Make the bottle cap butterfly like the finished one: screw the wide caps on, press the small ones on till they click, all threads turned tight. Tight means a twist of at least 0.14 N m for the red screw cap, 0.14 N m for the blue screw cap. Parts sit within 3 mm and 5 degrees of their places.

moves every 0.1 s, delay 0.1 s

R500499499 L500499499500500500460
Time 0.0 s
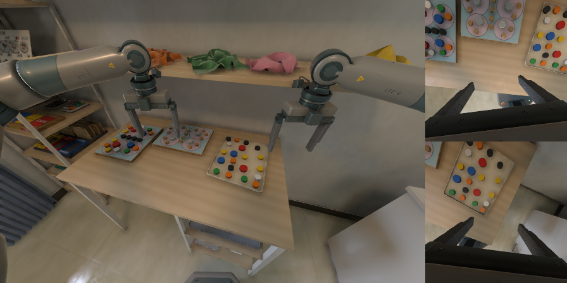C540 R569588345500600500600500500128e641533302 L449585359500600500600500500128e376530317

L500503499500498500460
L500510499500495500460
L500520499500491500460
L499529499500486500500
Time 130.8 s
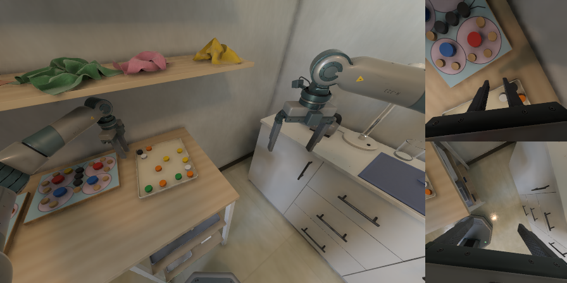C540 R569588345500600500600500500128e641534302 L389632381500600500489500599040e360577300

L542513513500514500500
L530512509500511500500
L518507505501507500500
L510503502
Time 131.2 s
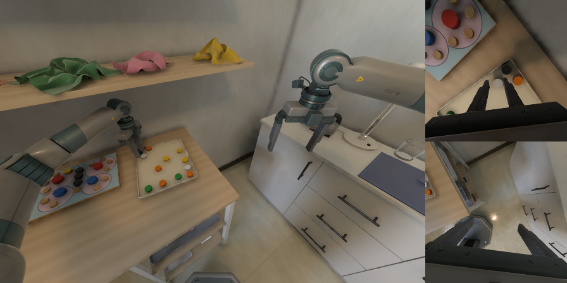C540 R569588345500600500600500500128e641534302 L402636385499600499505501600040e368579309

L504501500
hold
hold
hold
L499506499
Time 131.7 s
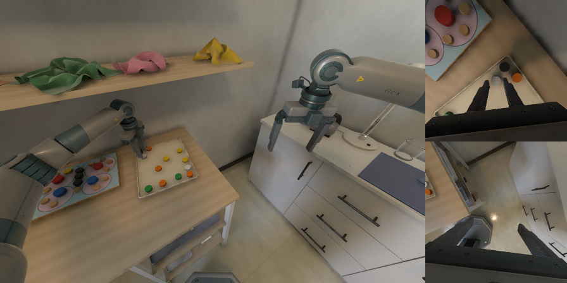C540 R569588345500600500600500500128e641534302 L405637386499600500508500600040e369580310

L499512500
L499516499
L499513499
L500508499
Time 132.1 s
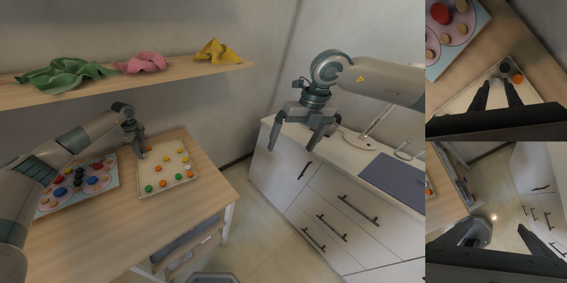C540 R569588345500600500600500500128e641534302 L404640387500600500508500600040e369582309

hold
L500501499
hold
L500499499500500500460
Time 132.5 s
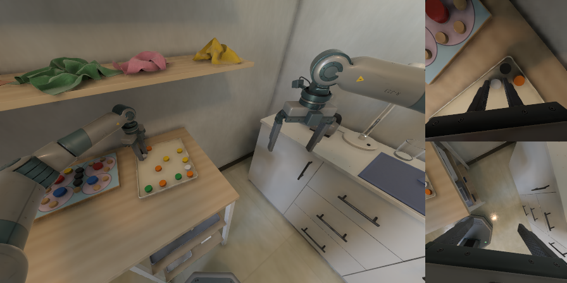C540 R569588345500600500600500500128e641534302 L404643387500600500508500600040e370583309

hold
hold
hold
L500494499
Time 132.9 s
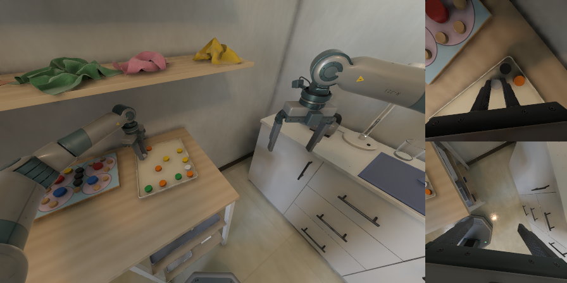C540 R569588345500600500600500500128e641534302 L404643387500600500508500600030e370583309

L500484499
L497476497500501500500
L491472493500503500500
L482476486500506500500
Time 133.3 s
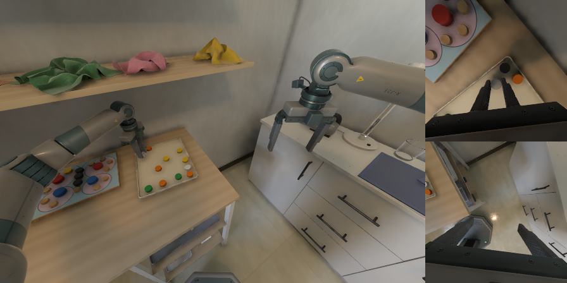C540 R569588345500600500600500500128e641534302 L404638386500600500509500600030e369581309

L472482480500508500500
L463489475500509499500
L457494470499509499500
L454497468499509500500
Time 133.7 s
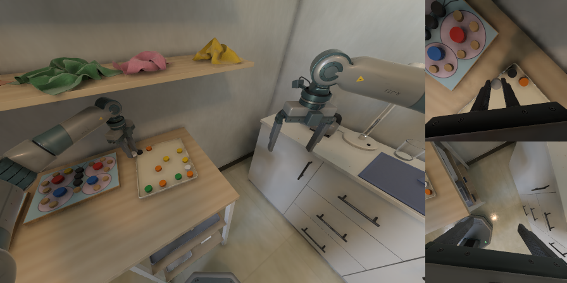C540 R569588345500600500600500500128e641534302 L394632380500600500518500598030e362577303

L453499467499509500500
L455499468500510500500
L458499471500510500500
L466500475500509500500
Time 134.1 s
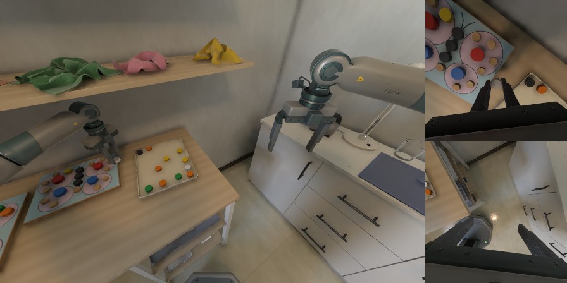C540 R569588345500600500600500500128e641534302 L378632369500600500529500596030e352574290

L474502481500507500500
L483503487499505500500
L490503492500503500500
hold
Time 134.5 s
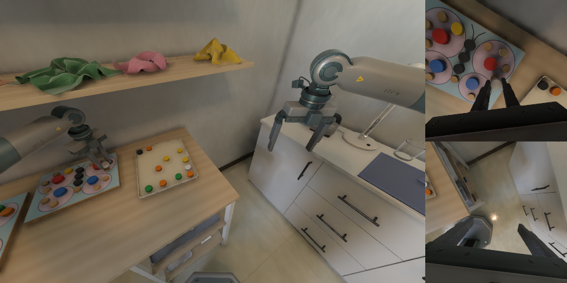C540 R569588345500600500600500500128e642534303 L369633363500600500537500593030e346572281

L499500498
hold
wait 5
L501504500
L501510500
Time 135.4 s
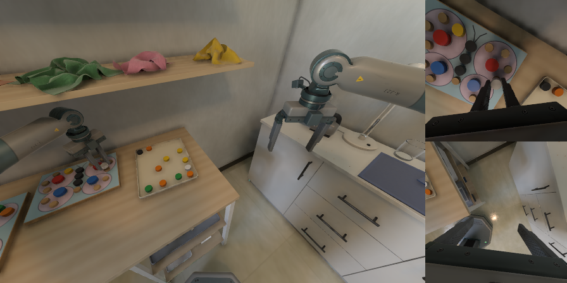C540 R569588345500600500600500500128e641534303 L368633362500600500537500593030e346572280

L501515499
L501515499
L501511499
L501506499
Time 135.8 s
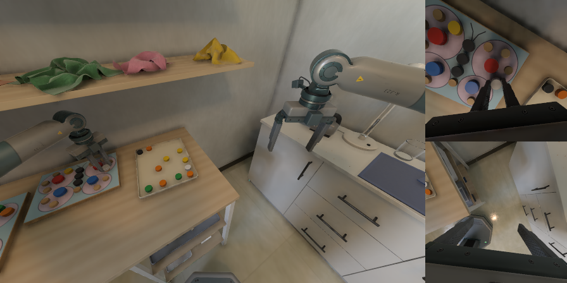C540 R569588345500600500600500500128e641534303 L368638362500600500537500593031e346574280

L501503499
L501501499500500500510
L501501499500500500506
hold
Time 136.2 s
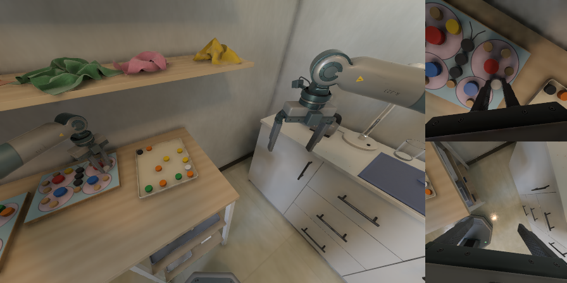C540 R569588345500600500600500500128e641534303 L368639362500600500537500593040e346574280

hold
L500497499
L501488499
L501480499
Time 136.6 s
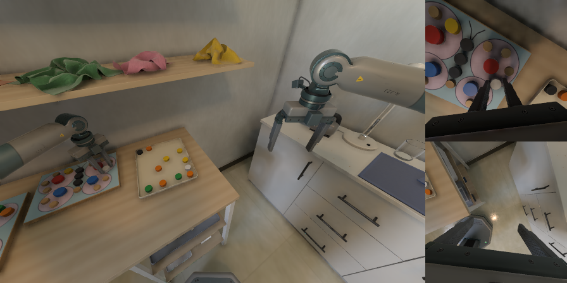C540 R569588345500600500600500500128e641534303 L368640362500600500537500593036e346574280

L501481499
hold
L501497499
L501499499
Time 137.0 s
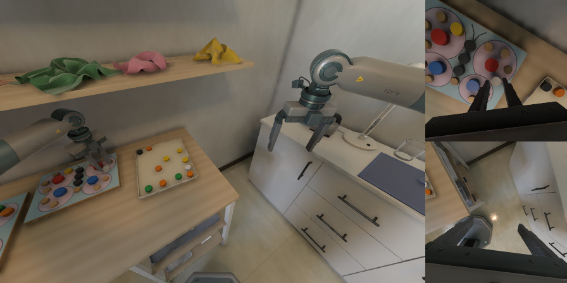C540 R569588345500600500600500500128e641534303 L368635362500600500537500593036e346573280

L501499499500500500477
L501499499
hold
hold
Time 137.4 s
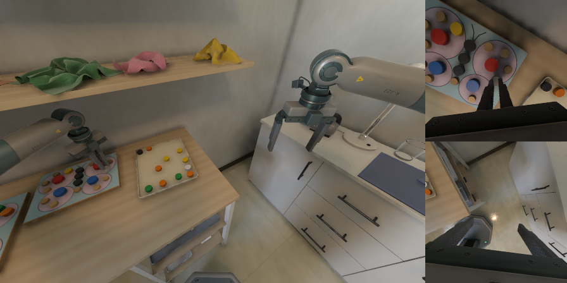C540 R569588345500600500600500500128e641534303 L369635362500600500537500593013e346573280

L501501499
L501503499
L501509499
L500516499
L500517499
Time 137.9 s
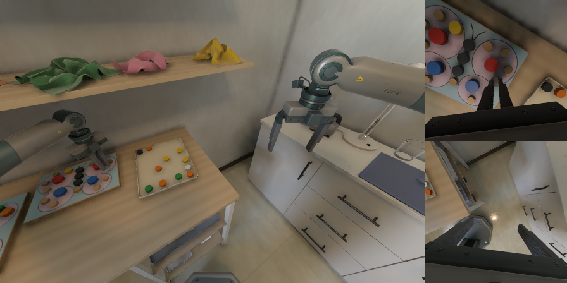C540 R569588345500600500600500500128e641534303 L369637362500600500537500593013e346573280

L500515499
hold
hold
hold
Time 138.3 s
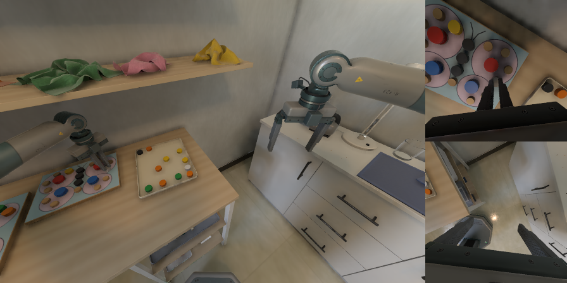C540 R569588346500600500600500500128e641534304 L368637363500600501537499593013e345574281

hold
L500504499
L501494500499501500500
L505486504500504500500
L511480511500508500500
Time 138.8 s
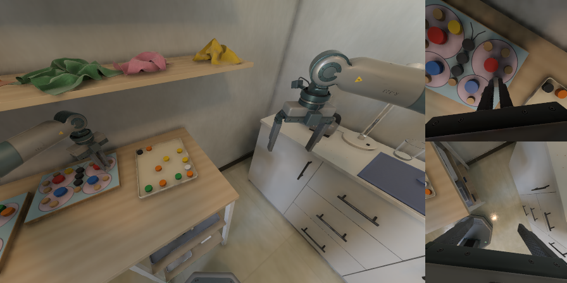C540 R569588346500600500600500500128e641534303 L369637363500600499537501593013e346574281

L520482519501513500500
L528489528500517500526
L535496535500519500500
L538499540500519500500
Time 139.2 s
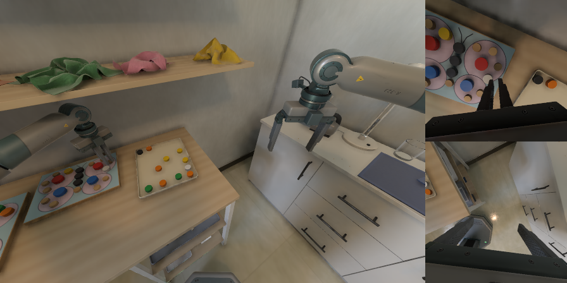C540 R569588345500600500600500500128e641534303 L374632368500600500549500587018e350573287

L540499542501519500500
L540499542501519501500
L540498542501519501500
L540500541500519500500
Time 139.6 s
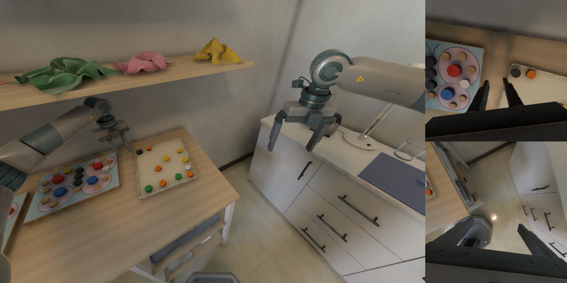C540 R569588345500600500600500500128e641534302 L387632383500600500568500573039e361575302

L537504539501519500500
L534510535501519500500
L527513527501516500500
L519511520501513500500
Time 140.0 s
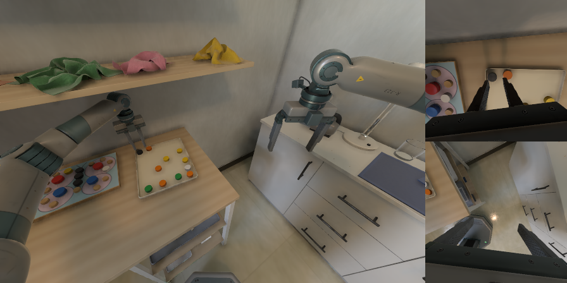C540 R569588345500600500600500500128e641534302 L400633397500600499583500556039e375575316

L511507512501508500500
L506504506
hold
hold
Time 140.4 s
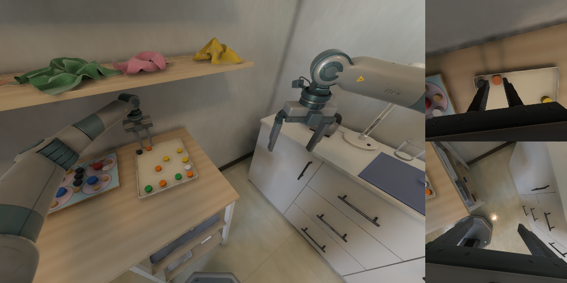C540 R569588345500600500600500500128e641534302 L405637402500600499589500545039e381575321

hold
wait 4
L500499498
hold
hold
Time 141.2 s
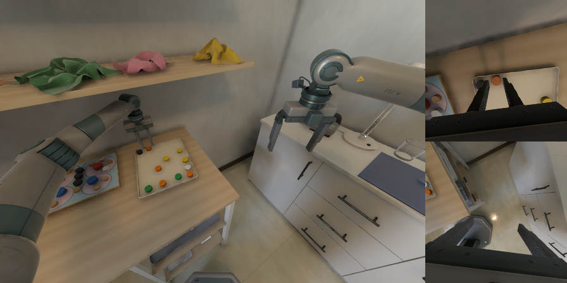C540 R569588345500600500600500500128e641534302 L405637403500600500589500545039e381575321

hold
L500505499
L500512498
L500515498
L500513498
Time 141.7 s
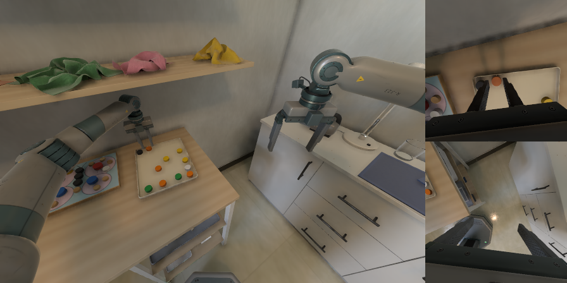C540 R569588345500600500600500500128e641534302 L405639402500600500589500545039e381576321

L500508499
L501504499
hold
hold
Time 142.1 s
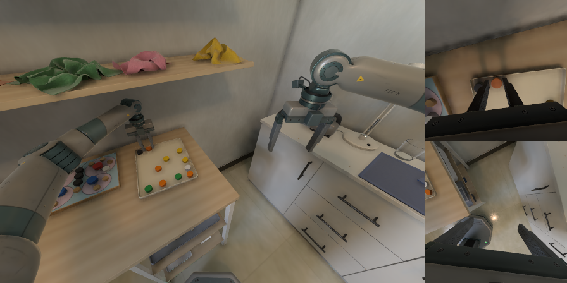C540 R569588345500600500600500500128e641534302 L405643402500600500589500545039e382578320

L500499499500500500461
hold
hold
hold
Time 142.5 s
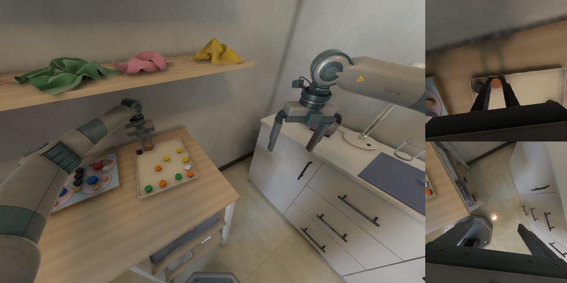C540 R569588345500600500600500500128e641534302 L406643402500600500589500545030e382578320

L500493499
L500484498
L496475497
L489473493500499500500
L478476489500497500500
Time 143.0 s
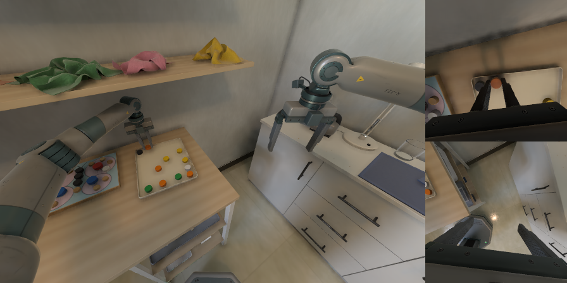C540 R569588345500600500600500500128e641534302 L405640402500600500589500545030e381576320

L466482484500496500500
L457488479500495500500
L450494476500495500500
L446498474500495500500
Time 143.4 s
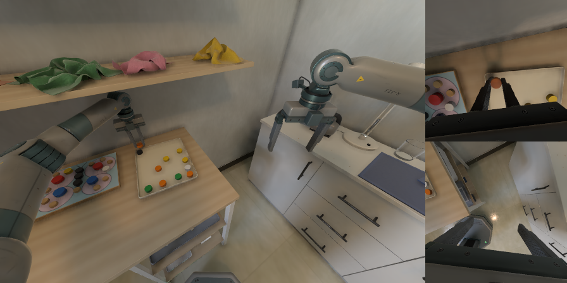C540 R569588345500600500600500500128e641534302 L397632399500600500588500548030e373573315

L445499474499495500500
L444499473499494500500
L445499473500494500500
L447499474500494501500
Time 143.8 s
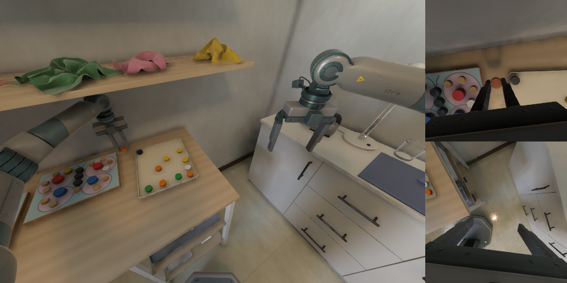C540 R569588345500600500600500500128e642534302 L377632389500600500584500554030e363572305

L451499476500495501500
L459499480500495501500
L469502485500496500500
L479503490
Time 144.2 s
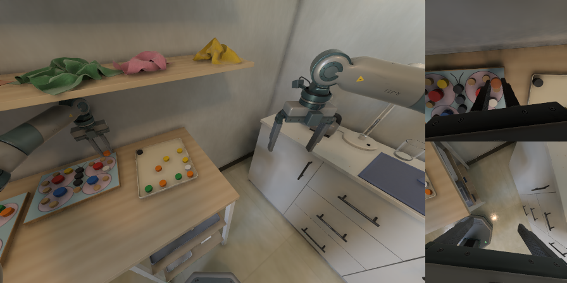C540 R569588345500600500600500500128e642534302 L360632381500600500580500560030e355571296

L488503494
L495501496
L499500498
hold
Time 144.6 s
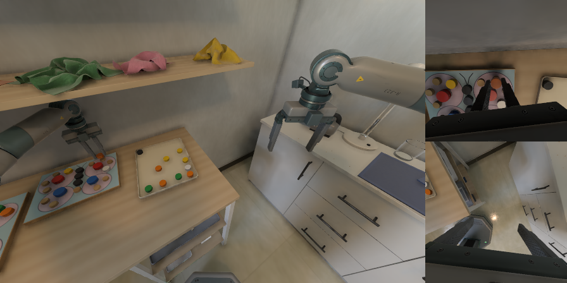C540 R569588345500600500600500500128e642534302 L354633378500600500579500561030e353571293

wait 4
L502498499
hold
hold
L501499499500499500500
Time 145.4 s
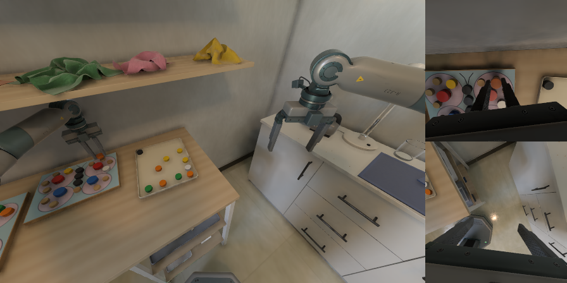C540 R569588345500600500600500500128e641534302 L354633378500600500579500561030e353571293

hold
hold
L500504499
L500510499
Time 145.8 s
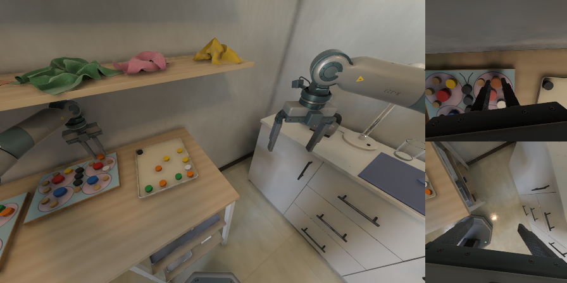C540 R569588345500600500600500500128e641534302 L354633378500600500578500562030e353571293

L501514499
L501515499
L501511499
hold
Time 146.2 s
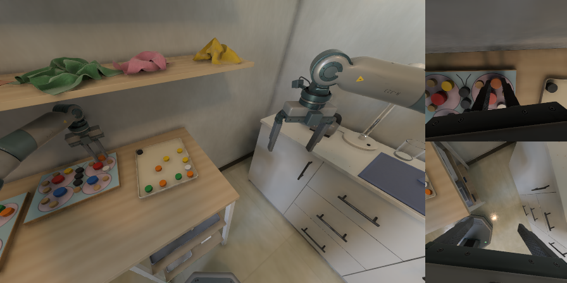C540 R569588345500600500600500500128e642534302 L354638378500600499578500562030e353572293

L500502499
L500502499500500500510
L500502499500500500506
hold
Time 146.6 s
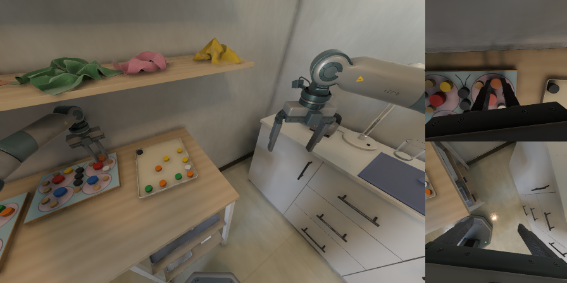C540 R569588345500600500600500500128e641534303 L354639378500600500578500562030e353573293

hold
L501496499
L501487499
L501479499
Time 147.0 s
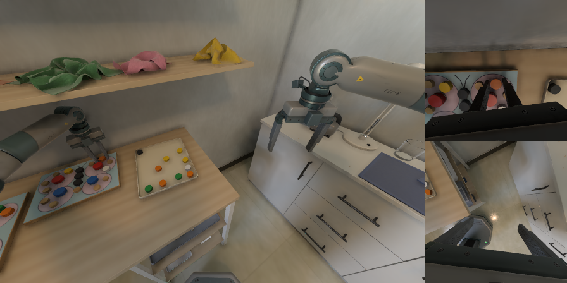C540 R569588345500600500600500500128e641534302 L354640378500600500578500562036e353573293

L500481499
L500490499
hold
hold
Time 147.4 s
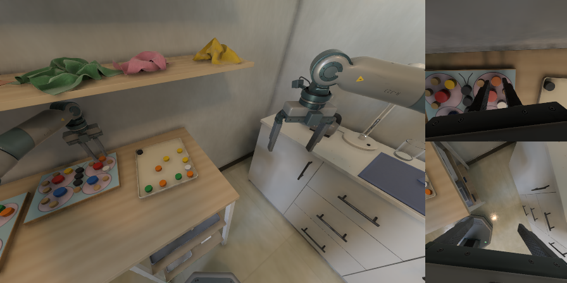C540 R569588345500600500600500500128e641534303 L354635378500600500578500562036e353571293

hold
L501498499500500500478
hold
hold
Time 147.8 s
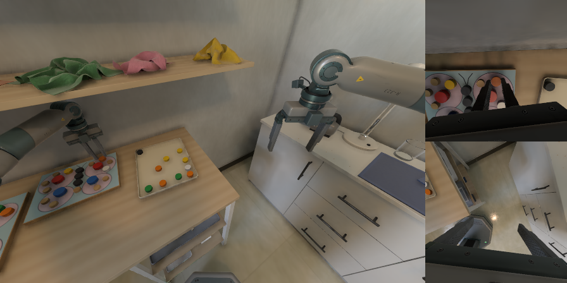C540 R569588345500600500600500500128e641534302 L354635378500600500578500562015e353571293

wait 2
L500502499
L500506499
L501513499
L501518499
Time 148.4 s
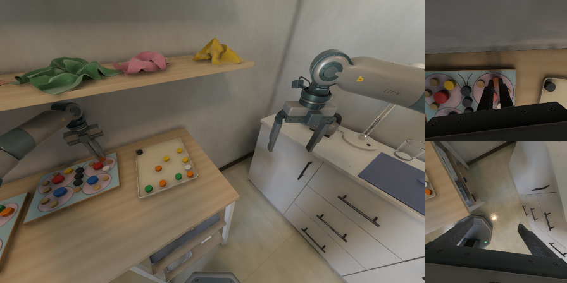C540 R569588345500600500600500500128e641534302 L354636378500600500578500562014e353571293

L501515499
hold
hold
hold
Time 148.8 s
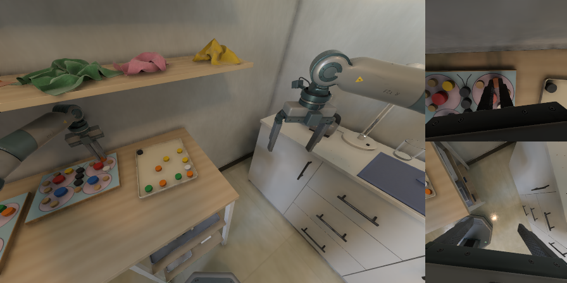C540 R569588346500600500600500500128e641534304 L353637379500600501578500562014e353573294

hold
L501504498
L502494497
L508486494
L517480489
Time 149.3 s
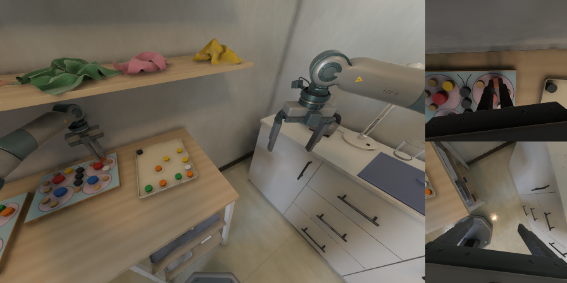C540 R569588346500600500600500500128e641534303 L353637379500600500578501562014e353572294

L529481482501500500500
L540489476501500500526
L549496471
L555499469
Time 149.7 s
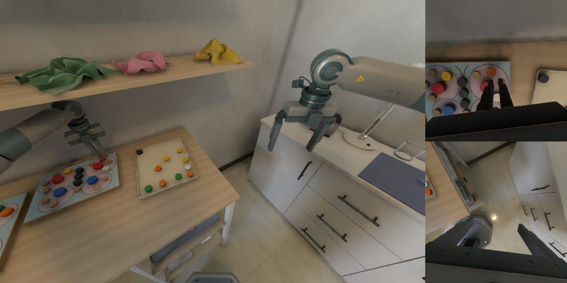C540 R569588345500600500600500500128e641534303 L362632374499600500578500562016e350571289

L558499467
L559499466
L559499466
L559499466
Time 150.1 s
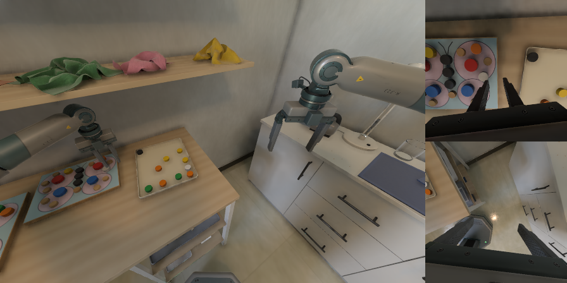C540 R569588345500600500600500500128e641534303 L379632365499600501578500562040e348572285

L559500467
L559500466
L559499467
L558500467
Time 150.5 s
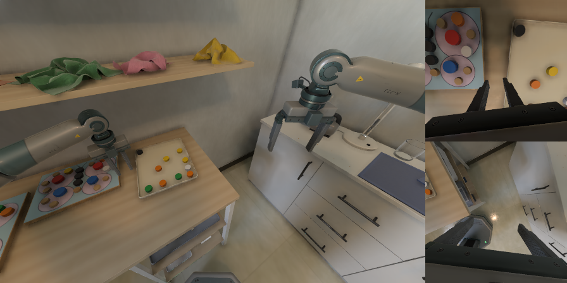C540 R569588345500600500600500500128e641534303 L401632352499600501578500562040e349574285

L555505469
L549511472
L539513478
L528512483
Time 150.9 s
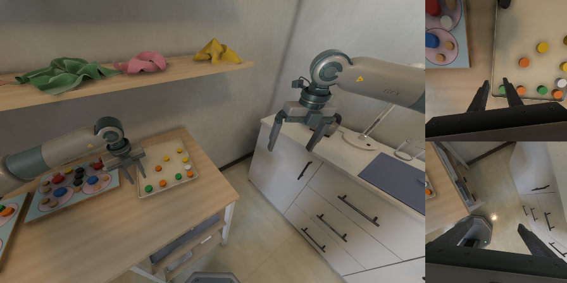C540 R569588345500600500600500500128e641534303 L420633342499600501578500562040e353578291

L517507490
L509504494
L504501497
hold
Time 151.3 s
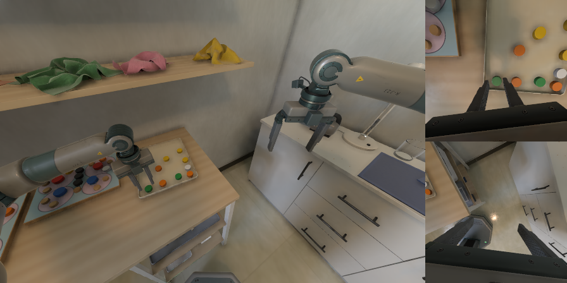C540 R569588345500600500600500500128e641534303 L428637338500600500578500562040e356581294

hold
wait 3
L499500499
hold
L499500499
